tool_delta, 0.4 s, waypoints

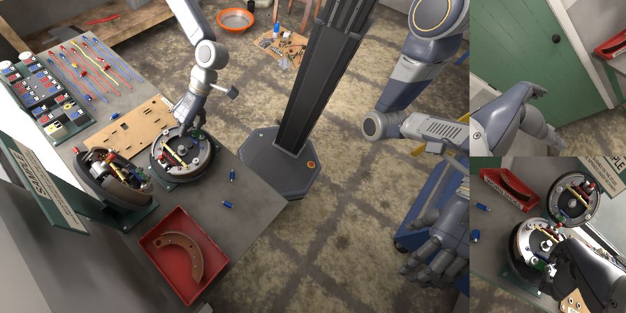R -117 580 406, 0 100 0, -69 0 -72, 10, tips 17 29 107, 18 64 107, 6 44 70, -10 41 61, -21 39 55. L 367 476 51, -17 96 -24, 56 29 77, 96, tips 15 12 123, 21 -106 124, 4 -106 125, -13 -107 122, -28 -104 102. Base. Camera 640, 2 88 48, 100 -2 0

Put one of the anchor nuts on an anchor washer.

R500499492500500500501t500500499i500500500m500500503r500500504l500500505 L500500500 B500500500
